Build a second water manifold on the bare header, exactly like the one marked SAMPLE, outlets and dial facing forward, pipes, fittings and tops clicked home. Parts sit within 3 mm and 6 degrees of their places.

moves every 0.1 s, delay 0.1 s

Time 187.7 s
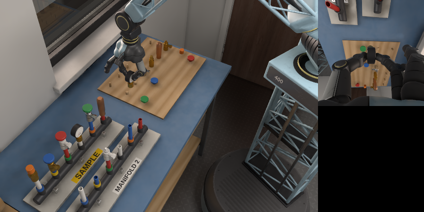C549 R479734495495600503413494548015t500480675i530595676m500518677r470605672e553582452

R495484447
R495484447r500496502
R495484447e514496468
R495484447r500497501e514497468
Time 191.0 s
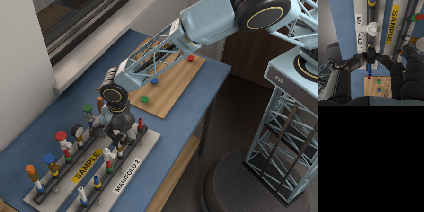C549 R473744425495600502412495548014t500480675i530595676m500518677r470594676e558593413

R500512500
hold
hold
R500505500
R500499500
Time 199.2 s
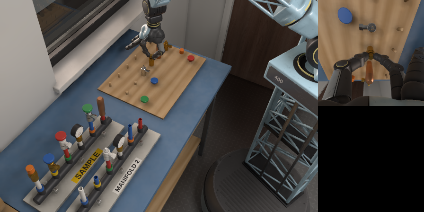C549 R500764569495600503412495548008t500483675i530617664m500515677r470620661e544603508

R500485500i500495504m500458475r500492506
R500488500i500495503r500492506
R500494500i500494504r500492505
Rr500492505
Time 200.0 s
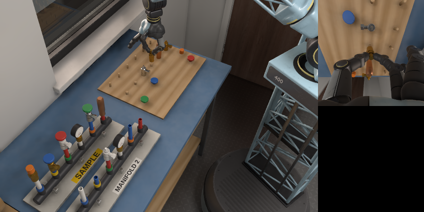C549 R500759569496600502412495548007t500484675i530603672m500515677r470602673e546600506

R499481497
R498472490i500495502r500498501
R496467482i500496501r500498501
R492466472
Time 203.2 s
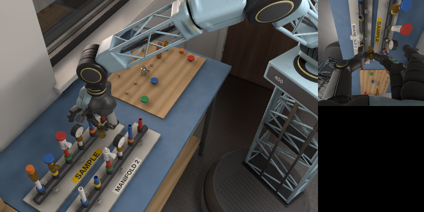C549 R458717415493600504412492547007t500484675i530595676m500515677r470597676e563591409

R486494449
R486495450500499501500
R486498451
R487503456
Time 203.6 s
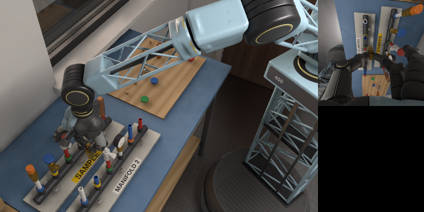C549 R452715393493600505412492547007t500484675i530595676m500515677r470597676e562600401

R488508462
R491514471
R494517479
R497517488
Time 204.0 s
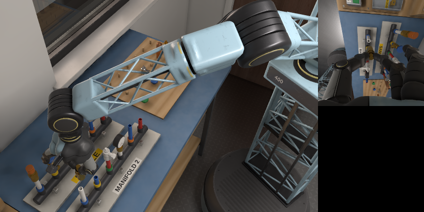C549 R447720378493600505412492547007t500484675i530595676m500515677r470597676e558610397

R499514495e499511493
R500509499e501506495
R500502500500500501500e500501498
Re500499500
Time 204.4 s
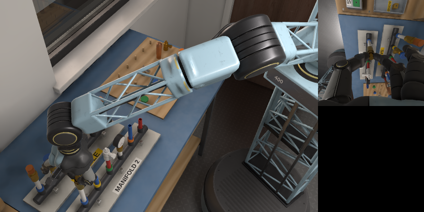C549 R447725375493600504412491546007t500484675i530595676m500515677r470597676e558613395

hold
R500500500
R499503499
R498506499501501500500
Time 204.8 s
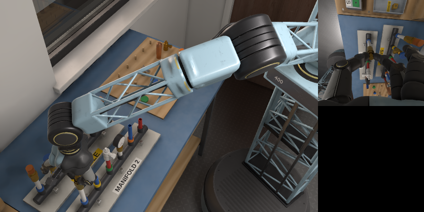C549 R447725375492600504412491547007t500484675i530595676m500515677r470597676e558613395

R498507500
R500507500
R501506500
R500506500
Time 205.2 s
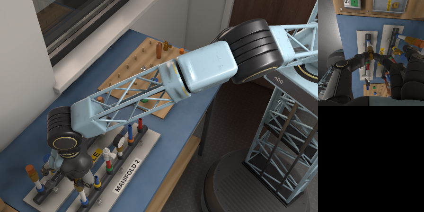C549 R446728375492600506412491547007t500484675i530595676m500515677r470597676e557616394

R500508500
R500509500
R500508500
R500510500
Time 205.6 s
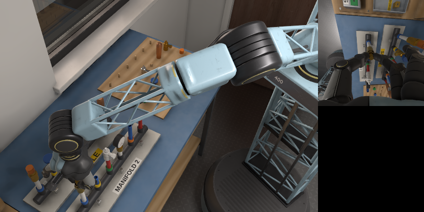C549 R446731375492600505412490547007t500484674i530595676m500515677r470597676e556617394

R500511501
R501510501
R501513501
R500516500
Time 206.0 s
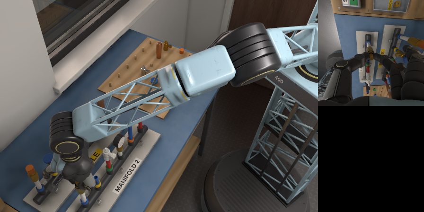C549 R446733375492600505412490547007t500485674i530595676m500515677r470597676e556618394

R500515500
R501512500
hold
hold
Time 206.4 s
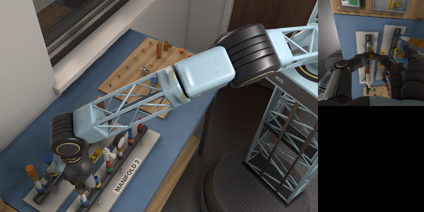C549 R446734375491599505412490547007t500485674i530595676m500515677r470597676e556619394

R500505500
R500499500
R500497500
R500496500
R500496500
hold
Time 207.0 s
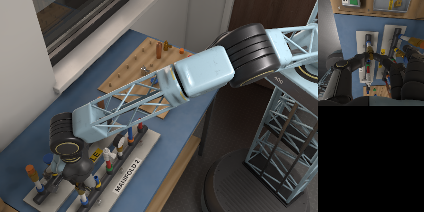C549 R446733375492600505412491547007t500484674i530595676m500515677r470597676e556618394

hold
R500498500t500514494m500477490
R500500500t500501500m500499500
Rt500499500m500501500
hold
Rt500500499m500500499
R501499500t500499499i500502499m500500499r500502499
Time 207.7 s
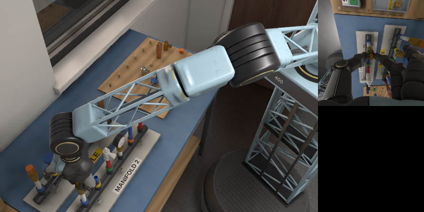C549 R446733375492600505412491547012t500482675i530595676m500517678r470597676e556618394

R501491500t500495500i500504498m500505500r500503498
R501482503t500489501i500516492m500510500r500515491
R504477513t500487501i500520489m500513500r500516490
R508477525t500489501i500516490r500516490
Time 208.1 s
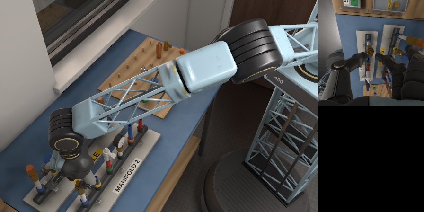C549 R447727377492600505412490547028t500474675i530609669m500526678r470609669e558613395

R512484538i500514490r500514489
R515493547500500499500t500496500i500510492r500511492
R516500551
R516503552500500499500i500503497r500504497
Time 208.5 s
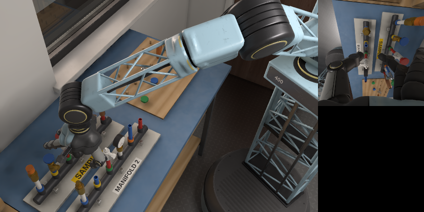C549 R453723396492600505412491547041t500467676i530622659m500531678r470623659e561600402

R516504552i500503497e502481517
R516504551i500504496e502482517
R516505551500500499500e500483520
R516505552e499485522
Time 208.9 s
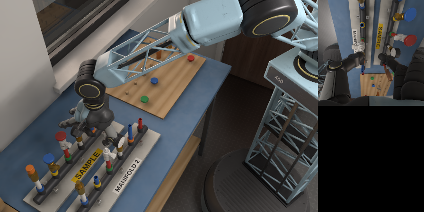C549 R459725419493600505412492547041t500466676i530622660m500531678r470625657e561592411

R516505552i500503497
R517504551
R517504551
R516504551i500503497
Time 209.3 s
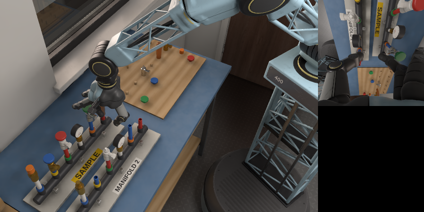C549 R466727442493600504412492547041t500466676i530621661m500531678r470624657e560585422

R516504551
R516505551500500499500
R516505551i500503497
R516504551
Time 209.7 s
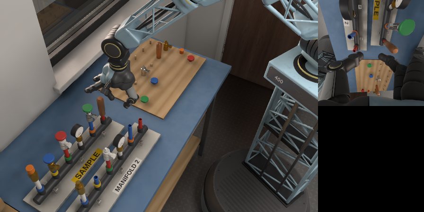C549 R473729464494600504412492547041t500466676i530619662m500531678r470624657e559581434

R517504551i500503497
R516504551499501500500i500503497e496496528
R516504551i500503497e495497529
R516505552i500503497
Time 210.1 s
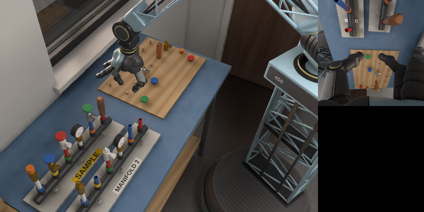C549 R480731487494600503412493547041t500466676i530617664m500531678r470624657e557579447

R516504552
R517504551500500499500i500505496
R517505551
R516505551
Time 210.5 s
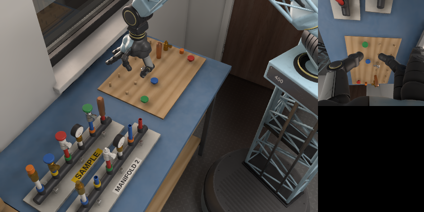C549 R486733510495600503412494547041t500466676i530619662m500531678r470624657e555579462

R516504551i500505496
R516504551i500504496
R516505551
R516505551i500504496
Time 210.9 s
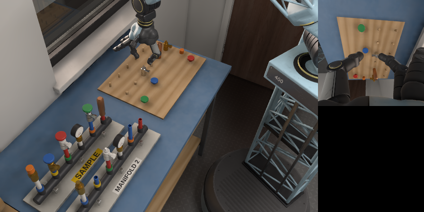C549 R493735532495600503412494547041t500466676i530621660m500531678r470624657e554580477

R516504551500500500500
R516503551
R516504551500500500500e500510531
R516506551
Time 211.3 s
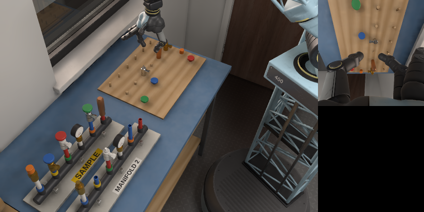C549 R500737555495600503412494547041t500466676i530621660m500531678r470624657e554583491

R516507550
R516509549500500500500
R514513544i500505496
R511516536
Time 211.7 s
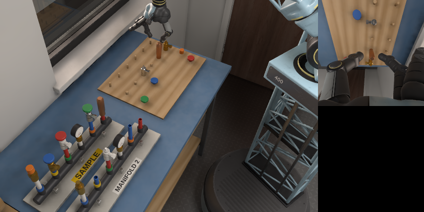C549 R506741576495600502412495547041t500466676i530622659m500531678r470624657e554589506

R509520526i500503497
R506521519
R503519511
R501515504
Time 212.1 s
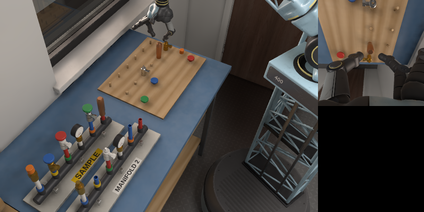C549 R509750585495600502412495547041t500466676i530625657m500531678r470624657e553596515

R501508501
R501502500500500500500
hold
hold
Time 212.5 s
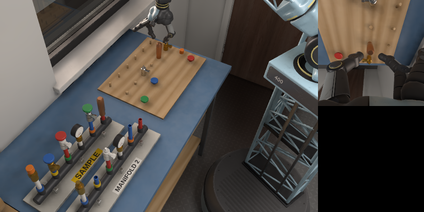C549 R509752585495600502412495547041t500466676i530625657m500531678r470624657e552597516

hold
hold
hold
R500500499
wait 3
R501507500
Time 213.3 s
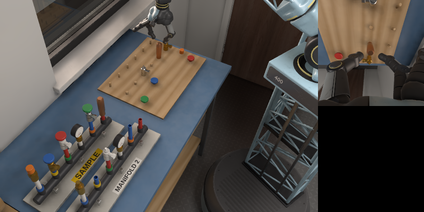C549 R509752585495600502412495547041t500466676i530625657m500531678r470624657e552597516

R501515500
R500520501
R500520502
R500517501
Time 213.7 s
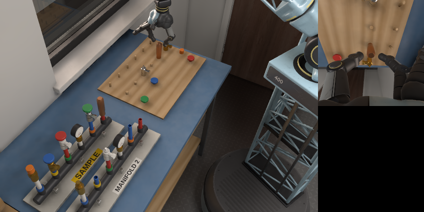C549 R509759585496600502412495547041t500466676i530625657m500531678r470624657e550602519

R501513500
R500506500
hold
hold
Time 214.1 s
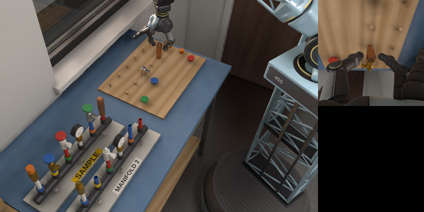C549 R509763586495600502412495547041t500466676i530625657m500531678r470624657e550605520

hold
R501502499t500501500m500499500
R501503499t500505500m500496500
hold
Rm500496500
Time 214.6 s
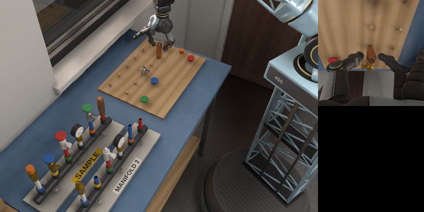C549 R509764585495600502412495547037t500468676i530625657m500529678r470624657e550605520

R500500500t500505500m500496500
Rm500496500
Rt500504500m500496500
R500499500t500504500m500496500
